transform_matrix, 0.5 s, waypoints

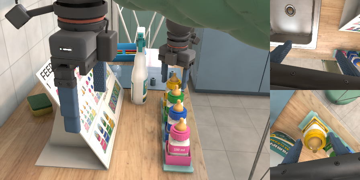R 521 27 1012, 0 -1 -100, -89 45 0, 66. L 633 526 1207, 0 0 -100, 0 -100 0, 110. Base. Camera 492 874 1430, 17 -86 -48, -98 -20 2
right matrix: -0.446 -0.895 -0.004 0.521 -0.895 0.446 -0.005 0.027 0.007 0.001 -1.000 1.012; gripper: 0.066
left matrix: 1.000 0.000 -0.002 0.633 0.000 -1.000 -0.001 0.526 -0.002 0.001 -1.000 1.207; gripper: 0.110
base: 0.000 0.000 0.000

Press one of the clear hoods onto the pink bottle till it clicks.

right matrix: -0.446 -0.895 -0.003 0.521 -0.895 0.446 -0.004 0.023 0.005 0.001 -1.000 1.049
left matrix: 1.000 0.000 -0.001 0.634 0.000 -1.000 0.000 0.527 -0.001 0.000 -1.000 1.207
